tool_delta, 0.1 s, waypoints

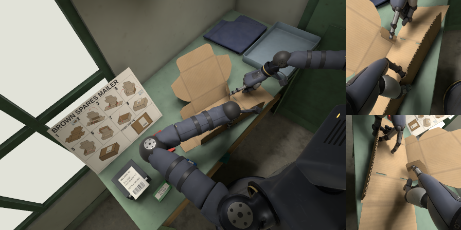R 263 889 621, 0 100 0, -100 0 -5, 0, tips 26 84 87, 29 148 91, 5 40 64, -10 38 59, -21 38 54. L 130 877 445, 0 97 -24, 1 -24 -97, 35, tips 19 -35 125, 23 -53 124, 2 -117 127, -9 -33 108, -20 -39 94. Camera 1712, -12 86 50, 99 14 0

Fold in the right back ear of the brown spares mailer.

R502514508500500502500t500500501i502502497m501500500r500500500l501500501 L501500507497500500485t502484495i499506498m499502501r500500501l500500500
